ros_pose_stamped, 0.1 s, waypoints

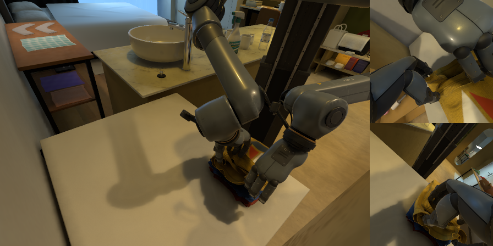R 464 -99 861, -1 4 -100, -93 36 3, 40, tips 17 19 124, 26 75 124, 6 75 124, -15 75 121. L 514 6 859, -10 6 -99, -89 43 12, 40, tips 17 -19 124, 26 -75 125, 6 -75 125, -15 -75 121. Base. Camera 856 -75 1274, -71 -30 -64, -43 90 6
right_pose: {position: {x: 0.4640, y: -0.0994, z: 0.8609}, orientation: {x: -0.564, y: 0.826, z: 0.022, w: 0.006}}
right_gripper: {position: 0.0395}
right_thumb: {thumb_x: 0.0167, thumb_y: 0.0189, thumb_z: 0.1236}
right_index: {index_x: 0.0261, index_y: 0.0746, index_z: 0.1244}
right_middle: {middle_x: 0.0056, middle_y: 0.0752, middle_z: 0.1243}
right_ring: {ring_x: -0.0151, ring_y: 0.0755, ring_z: 0.1209}
left_pose: {position: {x: 0.5139, y: 0.0062, z: 0.8590}, orientation: {x: 0.529, y: -0.847, z: -0.055, w: 0.027}}
left_gripper: {position: 0.0400}
left_thumb: {thumb_x: 0.0167, thumb_y: -0.0186, thumb_z: 0.1236}
left_index: {index_x: 0.0261, index_y: -0.0750, index_z: 0.1248}
left_middle: {middle_x: 0.0056, middle_y: -0.0751, middle_z: 0.1247}
left_ring: {ring_x: -0.0151, ring_y: -0.0754, ring_z: 0.1212}
base: {forward: 0.0000, left: 0.0000, turn_left: 0.000}

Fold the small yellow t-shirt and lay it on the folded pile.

right_pose: {position: {x: 0.4707, y: -0.1028, z: 0.8602}, orientation: {x: -0.563, y: 0.826, z: 0.030, w: 0.004}}
right_gripper: {position: 0.0392}
right_thumb: {thumb_x: 0.0168, thumb_y: 0.0187, thumb_z: 0.1236}
right_index: {index_x: 0.0258, index_y: 0.0747, index_z: 0.1243}
right_middle: {middle_x: 0.0056, middle_y: 0.0747, middle_z: 0.1243}
right_ring: {ring_x: -0.0148, ring_y: 0.0757, ring_z: 0.1210}
left_pose: {position: {x: 0.5205, y: 0.0027, z: 0.8588}, orientation: {x: 0.527, y: -0.847, z: -0.061, w: 0.030}}
left_gripper: {position: 0.0404}
left_thumb: {thumb_x: 0.0168, thumb_y: -0.0186, thumb_z: 0.1237}
left_index: {index_x: 0.0258, index_y: -0.0747, index_z: 0.1248}
left_middle: {middle_x: 0.0056, middle_y: -0.0752, middle_z: 0.1246}
left_ring: {ring_x: -0.0148, ring_y: -0.0755, ring_z: 0.1212}
